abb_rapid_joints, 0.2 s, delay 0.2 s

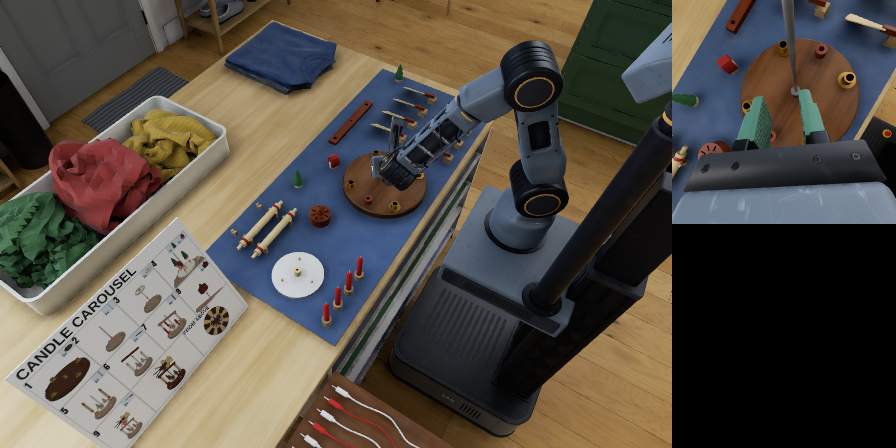R joints -27 15 134 -72 52 138, 429 32 161, 45 -62 -65, -80 -60 1, 34. Torso joints 474. Base. Camera 83 852 1083, 31 -50 -81, -85 -53 0
MoveAbsJ [-27.4,14.8,133.7,-71.9,52.2,138.1], vmax, fine, tool0;
g_MoveTo 33.9;
Set_torso [474.1];
Set_base [0.0,0.0,0.0];

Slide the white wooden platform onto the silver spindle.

MoveAbsJ [-23.4,9.8,133.8,-64.8,39.2,115.7], vmax, fine, tool0;
Set_base [0.1,0.0,0.0];
